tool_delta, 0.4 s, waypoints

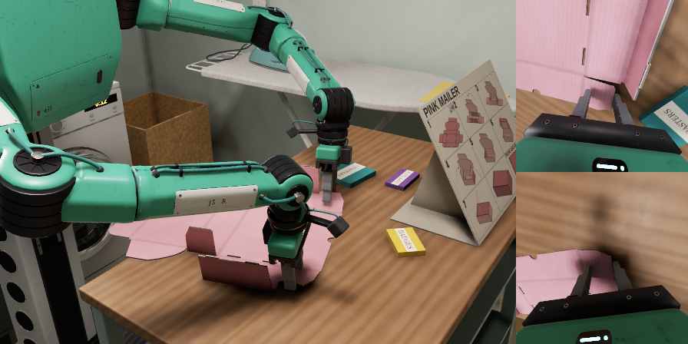R 38 608 811, 6 98 16, -32 17 -93, 41. L 137 607 1108, -5 99 -16, 32 17 93, 42. Base. Camera 633, -2 44 90, 100 5 0

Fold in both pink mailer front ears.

R500467471516500499499 L500466471516500500499 B500500500
